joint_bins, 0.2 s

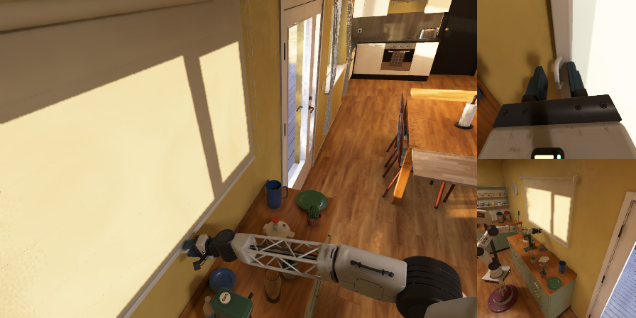R joints -43 -21 57 72 91 16 -6, 646 647 1268, 49 82 -31, 16 27 95, 36. Camera -95 564 2142, 81 -20 -55, -30 -95 -10

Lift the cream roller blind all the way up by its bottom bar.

128 128 128 128 128 128 128 1
